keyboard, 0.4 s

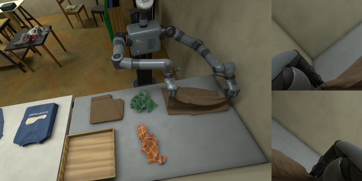R 191 793 475, 4 95 -30, 13 -30 -94, 0, tips 17 35 124, 24 50 125, 6 51 124, -13 48 121. L 605 863 478, 5 95 -31, -14 31 94, 1, tips 16 -33 124, 24 -51 125, 6 -52 126, -13 -48 121. Base. Camera 999, -9 82 56, 99 10 0

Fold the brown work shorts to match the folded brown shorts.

R> d16 s9 q2 L> d16 s1 q1 x1 B -15 0 -1.1
